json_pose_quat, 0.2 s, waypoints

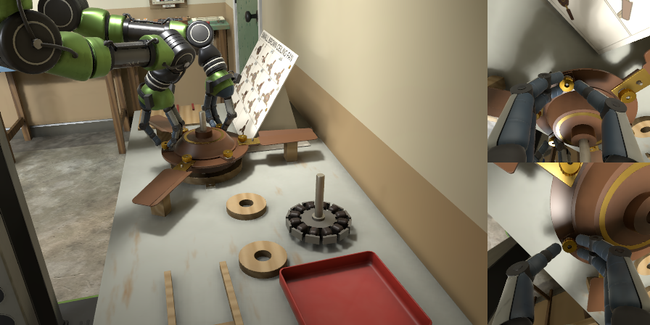R 329 35 91, 6 -2 -100, 88 -48 7, 22, tips 0 -20 145, 12 19 146, -12 20 146. L 488 107 88, -3 5 -100, 54 -84 -6, 14, tips 0 16 145, 12 -16 147, -12 -15 147. Base. Camera 312 -995 526, 19 87 -45, 97 -23 -4
{"right": {"position": [0.329, 0.035, 0.091], "rotation": [0.026, 0.860, 0.510, 0.020], "gripper": 0.022, "thumb": [0.000, -0.020, 0.145], "index": [0.012, 0.019, 0.146], "middle": [-0.012, 0.020, 0.146]}, "left": {"position": [0.488, 0.107, 0.088], "rotation": [0.028, -0.959, -0.282, 0.007], "gripper": 0.014, "thumb": [0.000, 0.016, 0.145], "index": [0.012, -0.016, 0.147], "middle": [-0.012, -0.015, 0.147]}, "base": [0.000, 0.000, 0.000]}

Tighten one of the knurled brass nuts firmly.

{"right": {"position": [0.328, 0.034, 0.086], "rotation": [0.017, 0.724, 0.689, 0.020], "gripper": 0.012, "thumb": [0.000, -0.013, 0.145], "index": [0.012, 0.015, 0.146], "middle": [-0.012, 0.016, 0.147]}, "left": {"position": [0.486, 0.106, 0.087], "rotation": [0.026, -0.967, 0.253, -0.007], "gripper": 0.000, "thumb": [0.000, -0.006, 0.133], "index": [0.012, 0.004, 0.138], "middle": [-0.012, 0.003, 0.139]}}
